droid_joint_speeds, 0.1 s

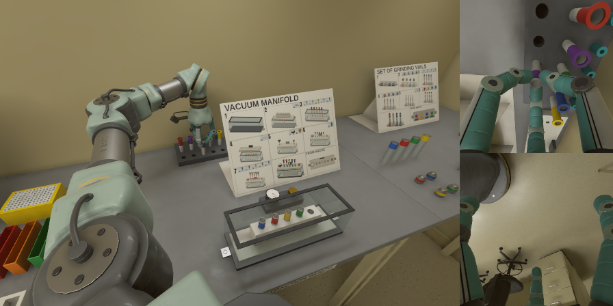R joints 162 67 -127 102 -123 153 -130, 332 -429 335, 0 0 -100, 14 -99 0, 142, tips 0 -84 145, 73 42 146, -72 42 146. L joints 98 80 -94 70 -128 115 57, 405 650 80, 0 0 -100, -27 96 0, 10, tips 0 13 146, 11 -6 145, -11 -7 146. Torso joints 313. Base. Head 51 36. Camera 78 69 513, 50 63 -59, 78 -62 0

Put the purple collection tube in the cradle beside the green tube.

[0.00, 0.00, 0.00, 0.00, 0.00, 0.00, 0.00, 0.00, 0.000, 0.000, 0.000, 0.000, 0.000, 0.000, 0.000, 0.000, 0.000, 0.20, -0.03, -0.01, -0.03, -0.18, 0.28, -0.16, 1.00, 0.000, 0.000, 0.000, 0.000, 0.000, 0.000, 0.000, 0.000, 0.000, 0.000, 0.000, 0.000, 0.00, 0.00, 0.00]
